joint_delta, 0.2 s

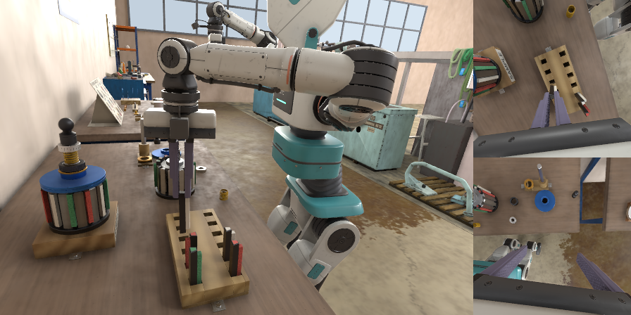R joints -8 126 36 96 -49 107 -153, 350 -368 349, 0 0 -100, 0 -100 0, 128. L joints 124 61 -118 93 -74 92 115, 465 380 160, 0 0 -100, -100 5 0, 12. Torso joints 342. Base. Camera 446 897 419, -16 -93 -33, -99 15 6

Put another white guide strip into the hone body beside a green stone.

R500499499500499500500500 L488437529498526498363495 B500500500
